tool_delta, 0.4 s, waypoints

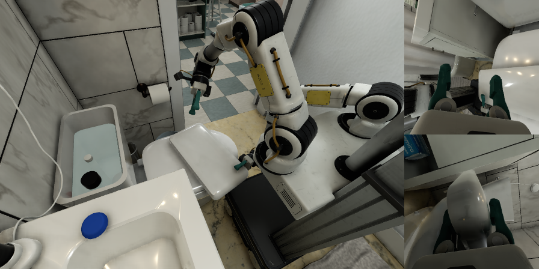R 180 764 419, -79 -1 -61, 1 -100 1, 62. L -17 449 499, -18 53 -83, -18 81 56, 72. Camera 783, 2 77 64, 100 -3 0

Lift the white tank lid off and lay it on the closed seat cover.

R501499483500500500499 L588384585487466454500
